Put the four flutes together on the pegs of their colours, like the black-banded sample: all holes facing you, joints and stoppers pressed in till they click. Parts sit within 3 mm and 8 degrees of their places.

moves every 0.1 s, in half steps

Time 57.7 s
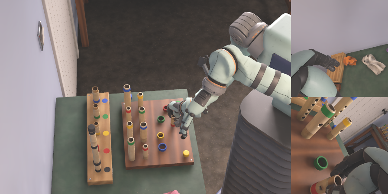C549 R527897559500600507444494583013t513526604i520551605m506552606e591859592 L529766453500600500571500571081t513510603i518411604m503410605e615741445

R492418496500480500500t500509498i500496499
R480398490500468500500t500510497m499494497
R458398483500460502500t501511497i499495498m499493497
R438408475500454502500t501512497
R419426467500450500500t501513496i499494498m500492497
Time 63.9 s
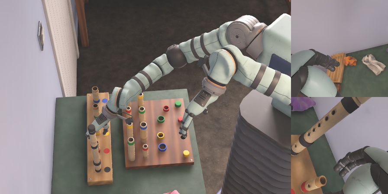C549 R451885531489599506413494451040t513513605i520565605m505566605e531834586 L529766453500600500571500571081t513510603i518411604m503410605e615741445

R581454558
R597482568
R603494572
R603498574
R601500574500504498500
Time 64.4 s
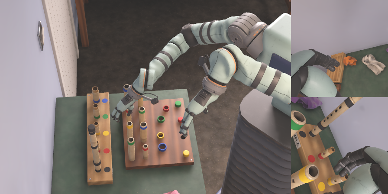C549 R477881550489599506413493451040t513513605i520565605m505566605e547832613 L530766454500600500571500571081t513510603i518411604m503410605e615741445

R601498572500508496500
R601498572498516494500
R601500574496524494500
R601502574496528494500
R601508574496530494500
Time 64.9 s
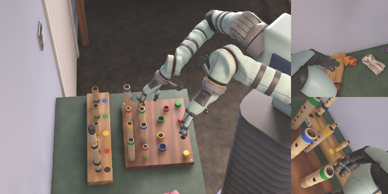C549 R504881570494600504405496468040t513513605i520565605m505566605e573829630 L530766453500600500571500571081t513510603i518411604m503410605e615741445

R595530570496530494500
R583556562496530494500
R561580545494528494500
R536594525496522496500
R518580512498514498500
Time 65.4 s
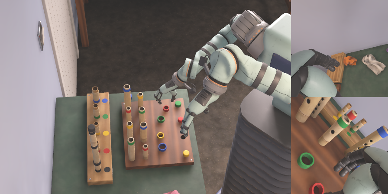C549 R521901582499600500400499492040t513513605i520565605m505566605e600834628 L530766454500600500571500571081t513510603i518411604m503410605e615741445

R506556502500506498500
R502528498
R502506500
hold
hold
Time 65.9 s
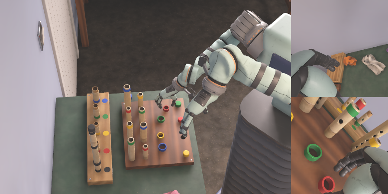C549 R521906582500600500400500494040t513513605i520565605m505566605e601838625 L530766453500600500571500571081t513510603i518411604m503410605e615741445

R502506500500502500500t500505500i500497500m500497500
R500516500t500507500i500495500m500495500
R498520498i500495500
R500520498t500505500i500495500m500495500
R502510498t500504500i500495500m500495500
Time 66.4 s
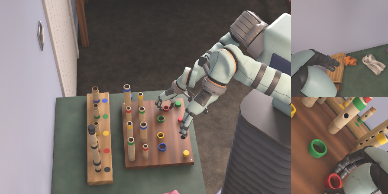C549 R521912582500600500400500495026t513520605i520559605m505560605e600840623 L530766453500600500571500571081t513510603i518411604m503410605e615741445

Rt500504500i500494500m500495500
Rt500505500i500494500m500495500
Rt500500499i500499500m500495500
R502498500t500502499i500498499m501500500
R502494500t500508498i499495499m500498499
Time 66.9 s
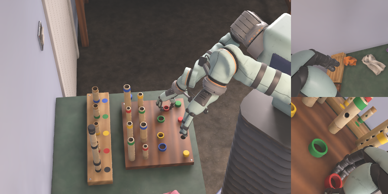C549 R521912582500600500400500495022t513521604i520556606m505556606e600840623 L530766453500600500571500571081t513510603i518411604m503410605e615741445

R502468500t501514497i499493498m500496498e496486514
R498436498t501512497e494476524
R484408486t501512497e482478524
R468392475t501513497i499493498m500495498e462484519
R447402459500498500500t501514496i499492498m500494498e430500505
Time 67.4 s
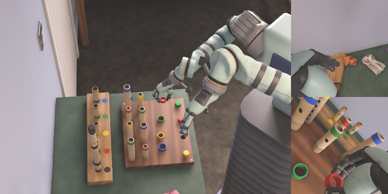C549 R515891578500600500400500495020t513523604i520555605m505555605e596835628 L530765454500600500571500571081t513510603i518411604m503410605e615741445

R425422443500494500500t502515496e402514488
R409448432500488500500e385518472
R401468424500482500500i499491498e379514460
R399480422500478502500e381506454
R401486424500476502500e389498448
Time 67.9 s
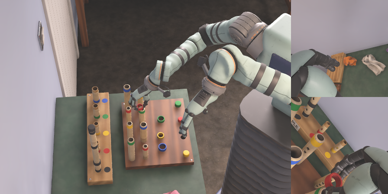C549 R489881559500600501402500480019t513523604i521555606m505555605e566839619 L529766453500600500571500571081t513510603i518411604m503410605e615741445

R401486424498474502500e395492442
R401486424498472502500e401488434
R401488424500472500500
R399486424498474500500
R399488424498476502500
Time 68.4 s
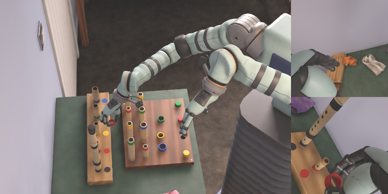C549 R460878538501600500410501456019t513523604i521555606m505555605e538835600 L529766453500600500571500571081t513510603i518411604m503410605e615741445

R407496428498478502500
R431522447500482502500
R461548469500488504500
R486548486
R500536498
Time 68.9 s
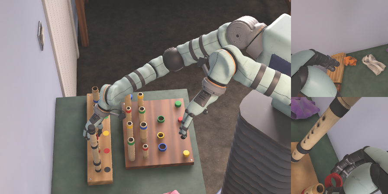C549 R446886528501600500416500446019t513523604i521555606m505555605e527832580 L529766453500600500571500571081t513510603i518411604m503410605e615741445

R506524502
R506516500
hold
hold
hold
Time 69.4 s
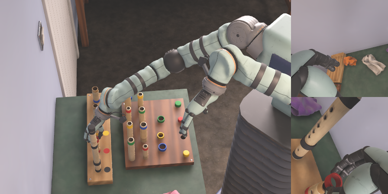C549 R446890528500600500416500446019t513523604i521555606m505555605e528833578 L529766453500600500571500571081t513510603i518411604m503410605e615741445

hold
R504500504
R506506504498500500500
R506510502
R504510500
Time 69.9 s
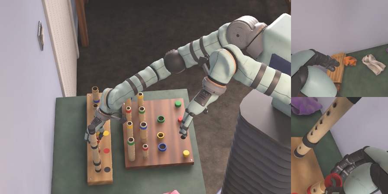C549 R447892528500600499416500446019t513523604i521555606m505555605e528834578 L530766453500600500571500571081t513510603i518411604m503410605e615741445

R504512500
R504512500
R504506500
hold
hold
hold
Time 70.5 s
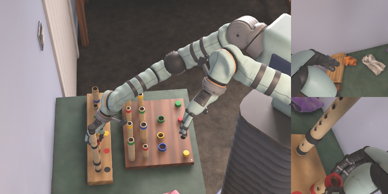C549 R447895528500600499416500446019t513523604i521555606m505555605e528834577 L530766453500600500571500571081t513510603i518411604m503410605e615741445

R502504500t503515496i498491497m500493497
R502512500
hold
R504498500
hold
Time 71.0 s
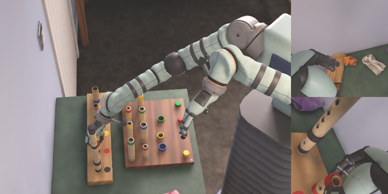C549 R447897528500600499416500446019t514523605i521555606m506555605e528834575 L530766453500600500571500571081t513510603i518411604m503410605e615741445

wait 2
Rt501510498i499494499m500496499
Rt500502500i500499500m500499500
R502494500t500499500i500501500m500501500
Rt500499500i500501500m500501500
R504496500t500499500i500502500m500502500
R504494500t500498500i500502500m500503500
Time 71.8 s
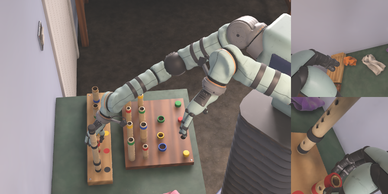C549 R447897528500600499416500446024t514520605i521557606m506557605e528834575 L529766453500600500571500571081t513510603i518411604m503410605e615741445

R504490500t500493500i500508500m500507500
R504482500t499491499i499510499m500509500
R506462502i499507499
R512440502
R540426509t499499500i500501500
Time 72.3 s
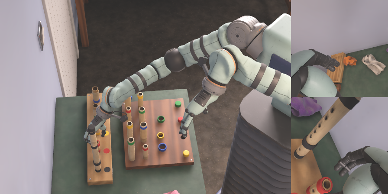C549 R449887528500600499416499446042t514512604i520566605m506566605e529834580 L529766453500600500571500571081t513510603i518411604m503410605e615741445

R572424519
R601442526
R619464532
R625476534e566510583
R625478532
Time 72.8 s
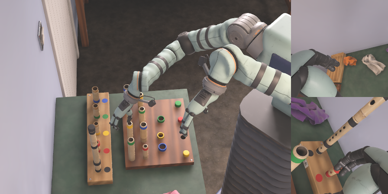C549 R478876536499600499416499446042t513512604i520567605m506566605e542835605 L530765454500600500571500571081t513510603i518411604m503410605e615741445

R625478530
R625482530
R623494532
R615514530
R584556522
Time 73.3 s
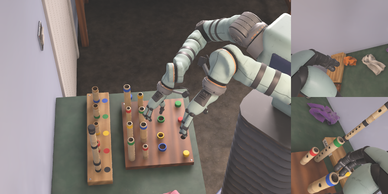C549 R509876544499600499416499446042t513512604i520567605m506566605e563835621 L530766453500600500571500571081t513510603i518411604m503410605e615741445

R548596513
R522614504
R508612500
R502590500502500500500
R502560500
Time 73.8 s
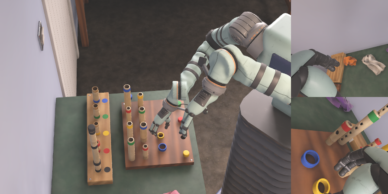C549 R513904545500600500416500446042t513512604i520567605m506566605e574844617 L529766453500600500571500571081t513510603i518411604m503410605e615741445

R504528500
hold
hold
hold
hold
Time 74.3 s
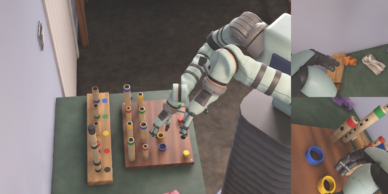C549 R513907545500600500416500446042t513512604i520567605m506566605e575845616 L530766453500600500571500571081t513510603i518411604m503410605e615741445

hold
R500498500
hold
hold
R502496500
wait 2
